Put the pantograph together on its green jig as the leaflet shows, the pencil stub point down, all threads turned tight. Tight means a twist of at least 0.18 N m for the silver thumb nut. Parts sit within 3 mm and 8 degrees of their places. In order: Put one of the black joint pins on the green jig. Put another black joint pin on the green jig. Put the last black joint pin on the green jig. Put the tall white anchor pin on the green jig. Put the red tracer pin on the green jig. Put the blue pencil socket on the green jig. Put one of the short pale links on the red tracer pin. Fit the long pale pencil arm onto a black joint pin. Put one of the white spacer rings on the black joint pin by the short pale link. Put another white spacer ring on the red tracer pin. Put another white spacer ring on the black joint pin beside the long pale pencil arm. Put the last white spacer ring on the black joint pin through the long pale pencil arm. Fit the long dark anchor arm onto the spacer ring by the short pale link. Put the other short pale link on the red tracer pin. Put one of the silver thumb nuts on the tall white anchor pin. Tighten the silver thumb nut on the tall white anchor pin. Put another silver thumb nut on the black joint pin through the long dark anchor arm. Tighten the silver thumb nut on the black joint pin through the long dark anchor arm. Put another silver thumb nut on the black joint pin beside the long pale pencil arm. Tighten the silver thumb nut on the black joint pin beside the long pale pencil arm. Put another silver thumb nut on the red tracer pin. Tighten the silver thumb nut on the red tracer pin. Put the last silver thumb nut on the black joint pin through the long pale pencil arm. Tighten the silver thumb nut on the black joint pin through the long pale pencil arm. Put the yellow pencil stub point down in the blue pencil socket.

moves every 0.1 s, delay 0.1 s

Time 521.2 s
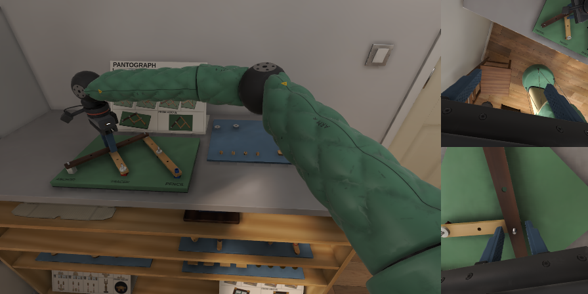C535 R406603399500600499428500570037e529539366 L355497334500600500599500511110e319499228 E494534

R511476499500502500500
R521476500500503500500
R533480500500505500500
R545487501500506500500
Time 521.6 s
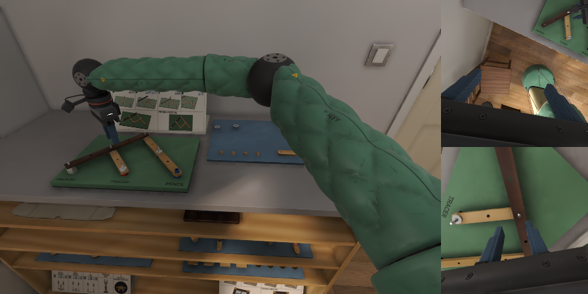C535 R414594399500600500431500573037e538533368 L355497334500600500599500511110e319499228 E494534

R554493501500508500500
R558498501500508500500e548498505
R558499501500508500500e548499503
R558499501499509500500e548500501
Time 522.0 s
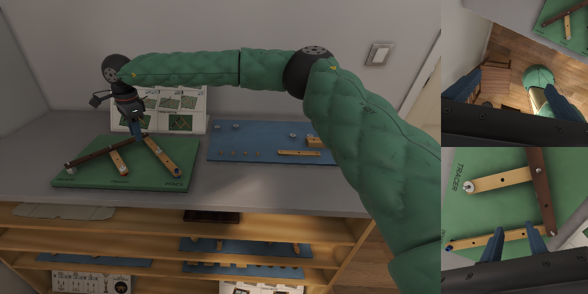C535 R434593400500600500439500579037e554531369 L355497334500600500599500511110e318499228 E494534

R558498501499509500500
R559498501500508500500
R560498501500508499500
R559499501499509499500
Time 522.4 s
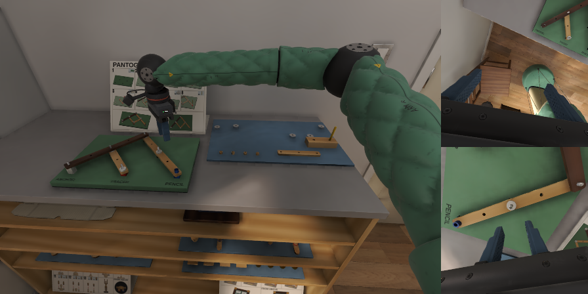C535 R457593400499600500449499586037e578529368 L354497334500600500599500511110e318500228 E494534

R558499501499509500500
R558499501500508500500e546501489
R559498502500508500500e545500487
R559498501500509500500e545502485
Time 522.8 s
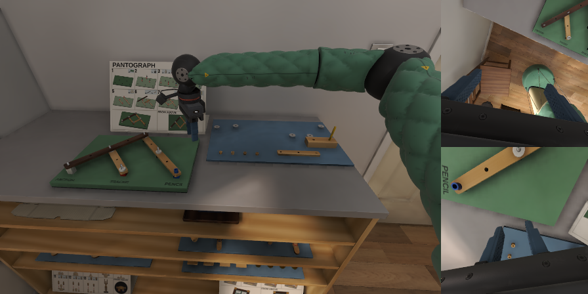C535 R481593401500600500460500591037e600529364 L354497334500600500599500511110e318500228 E494534

R558499501499509500500e544505484
R559498501500508499500
R558498501500508499500
R558499501500508500500
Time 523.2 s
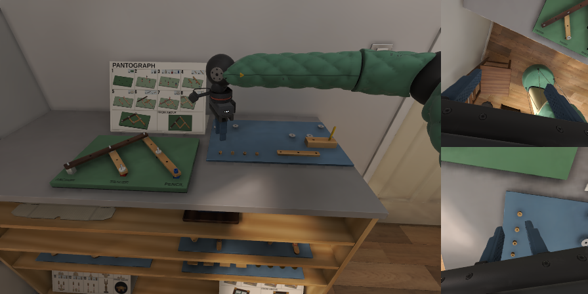C535 R505593402500600500471500596037e620530356 L354497335500600500599500511110e317500228 E494534

R558499502500508500500e539506478
R560499502500509500500e538504476
R559498501500509500500e537505475
R559499501499509500500e536507474
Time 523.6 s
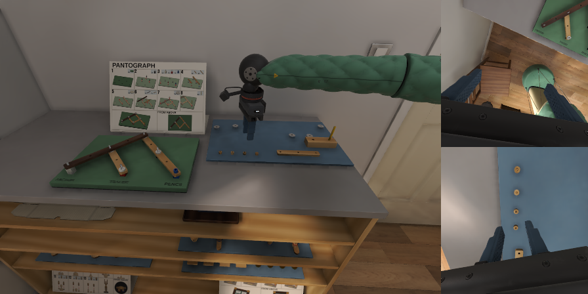C535 R532593403499600500485500599037e643532342 L353497335500600500599500511110e317500228 E494534

R558499501499508499500
R558499501500508499500
R557499501500508500500
R555501501500508500500e528508473
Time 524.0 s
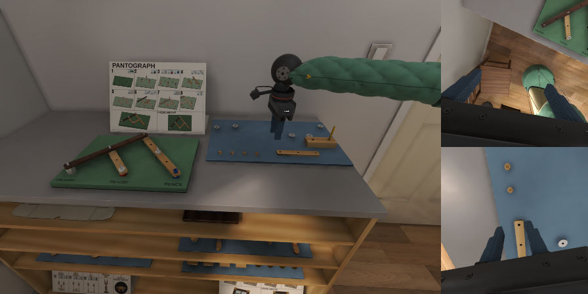C535 R552593403500600500495500600037e654534332 L353497335500600500599500511110e317500228 E494534

R550504501500507500500e523506476
R539510501500506500500
R528518500500504500500
R516523500500502499500
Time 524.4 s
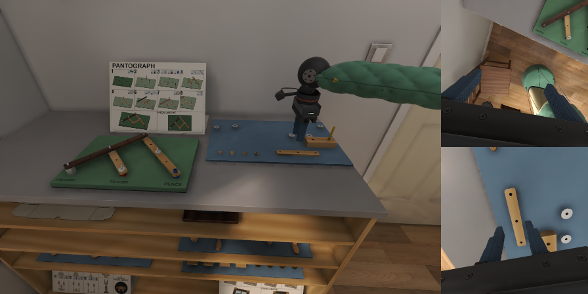C535 R571596404499600500505500600037e665537321 L353497335500600500599500511110e317500229 E494534

R507523499
R502518499
R501511499
R500504499
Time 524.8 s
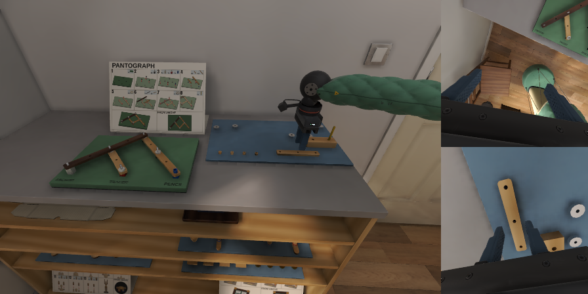C535 R574605404500600500506500600037e667541319 L353497335500600500599500511110e317500228 E494534

hold
hold
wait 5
R500503499
R500507499
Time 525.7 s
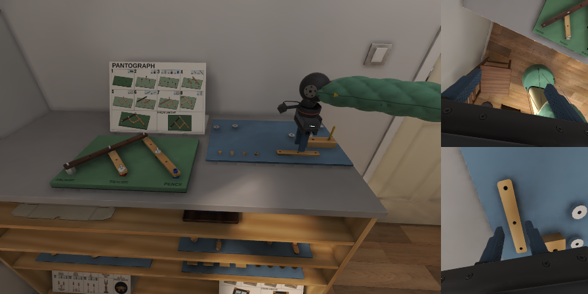C535 R573606404500600500506500600037e667542319 L353497335500600500599500511110e317500228 E494534

R501512499
R501514500
R501512500e496501505
R500508499e497499504
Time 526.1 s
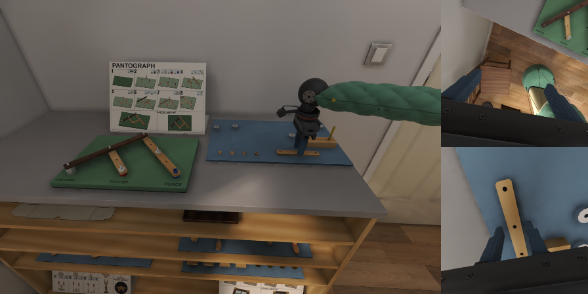C535 R573611404500600500506500600037e667544320 L353497335500600500599500511110e317500228 E494534

Re497501504
hold
hold
hold
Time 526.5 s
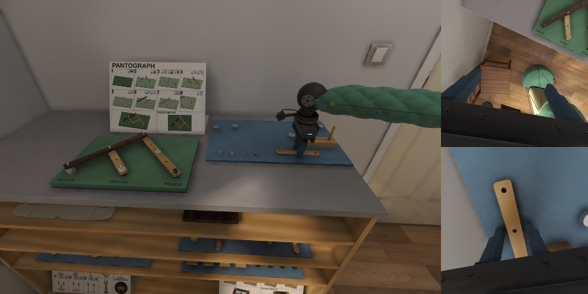C535 R573613404500600500506500600037e667543320 L353497335500600500599500511110e317500228 E494534

R501499500500500500463
hold
R501499499
hold
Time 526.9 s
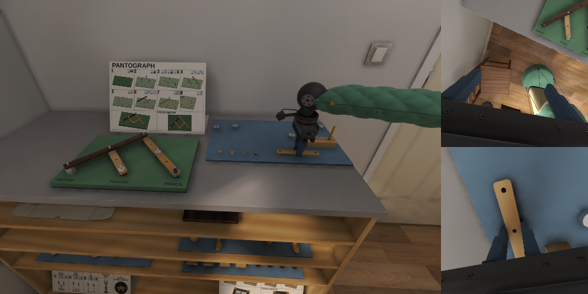C535 R573613404500600499506501600023e667543320 L353497335500600500599500511110e317500228 E494534

hold
hold
R501494499
R501488499
R500478500
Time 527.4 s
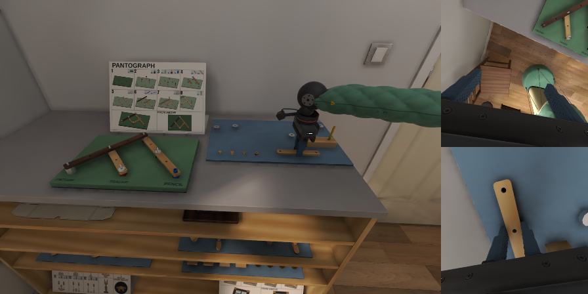C535 R573612404500600500506500600023e667543320 L353497335500600500599500511110e317500228 E494534

R499471499
R494468498500499500500
R486469497500498500500
R473475496500495500500e484487517
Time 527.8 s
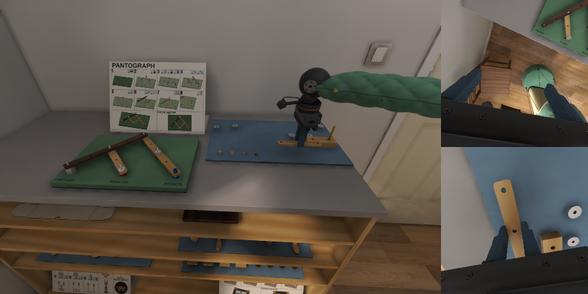C535 R572600404500600500505500600023e667540320 L353497335500600500599500511110e317500228 E494534

R462483494500493500500e478487523
R453491492500491500500
R447496491500490500500
R445499491500490501500
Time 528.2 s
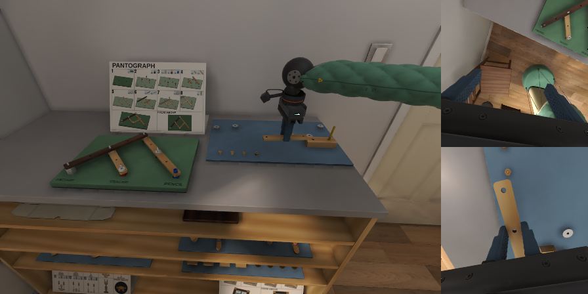C535 R555595402500600500494500600023e660535327 L353497335500600500599500511110e317500228 E494534

R444499491500490501500e463494533
R445499490500490501500e461494532
R445499490500490500500e460495531
R445499491500490500500e457498531
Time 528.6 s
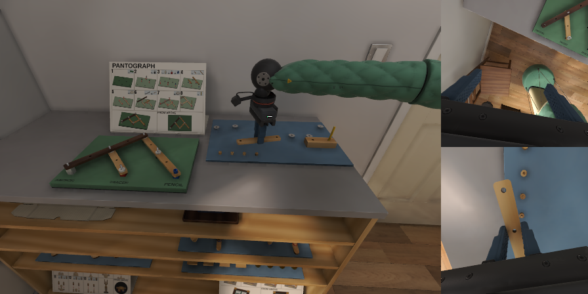C535 R532595398500600500480500598023e646533339 L353497335500600500599500511110e317500228 E494534

R445499492500490501500e457498529
R445499491500490501500e455499528
R444498490500490501500e452498527
R444498491500490500500
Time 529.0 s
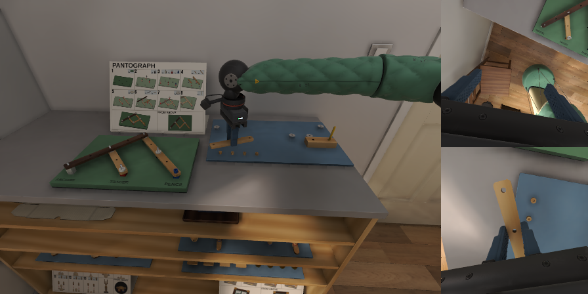C535 R508595395500600499466501594023e630531351 L353497335500600500599500511110e317500228 E494534

R445498491501490500500
R445499491501490501500
R445498491500490501500e447502520
R446499491500490501500e445501518
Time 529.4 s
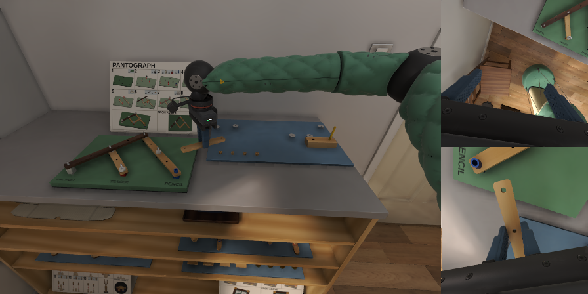C535 R485595392500600500453500588023e610530360 L354497335500600500599500511110e318500228 E494534

R444499491500490500500e444501516
R445499491500490500500e444504514
R445498490500490501500e442505512
R445499491501490501500e444504509
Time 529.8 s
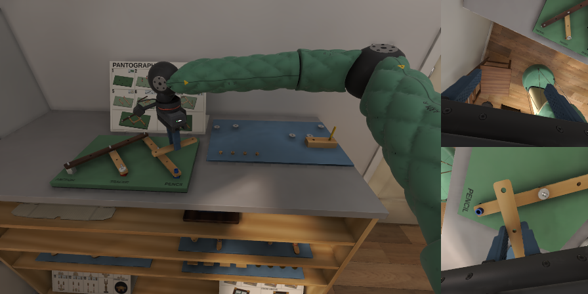C535 R462595389501600499440501580023e589529366 L354497335500600500599500511110e318500228 E494534

R449499492501491501500
R457500492500492501500
R466502493500493501500
R478503496
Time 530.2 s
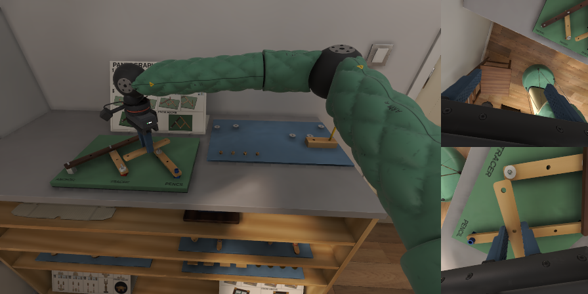C535 R442596386500600499431501572023e569530369 L354497334500600500599500511110e318500228 E494534

R489502498501498500500
hold
R500499499
hold
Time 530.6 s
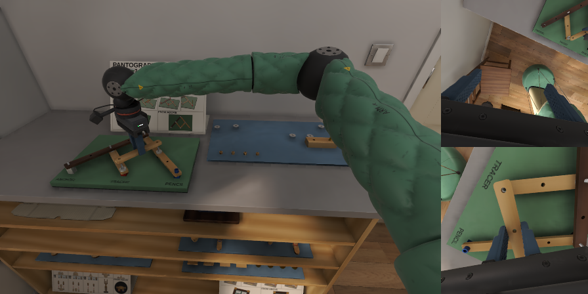C535 R437597385500600500429500570023e563531370 L354497334500600500599500511110e318499228 E494534

hold
R501499499
R501500499
R501501499
R501503499
R501504499
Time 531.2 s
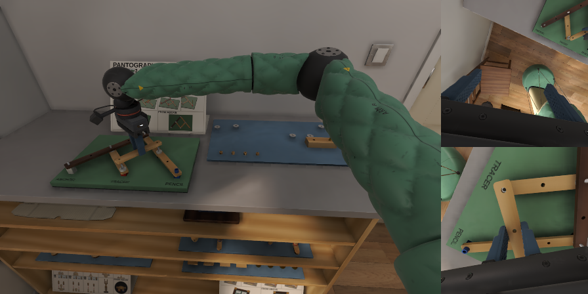C535 R437598385500600500429500570023e562532370 L354497335500600500599500511110e318500228 E494534

R501504499
R501504499
R501504499
R501504499
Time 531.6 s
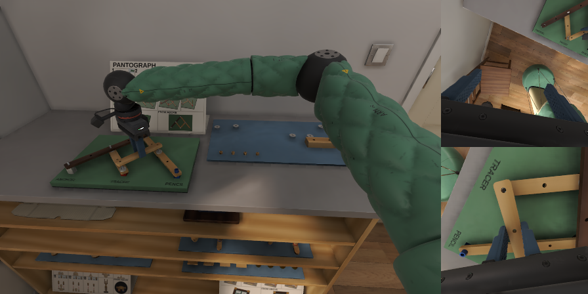C535 R437600385500600500429500570023e562533370 L354497335500600500599500511110e318500228 E494534

R501504499
R501505499
R501505499
R501504499
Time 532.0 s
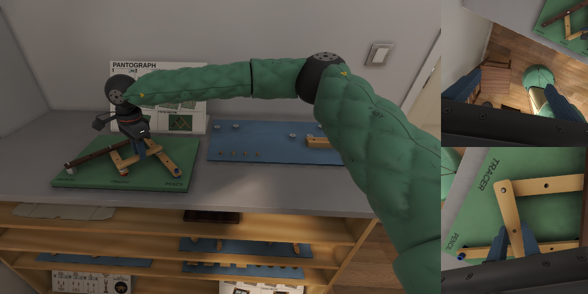C535 R437602385500600500429500570023e562534370 L354497335500600500599500511110e318500228 E494534

R501503499
R501502499
R501501499
hold
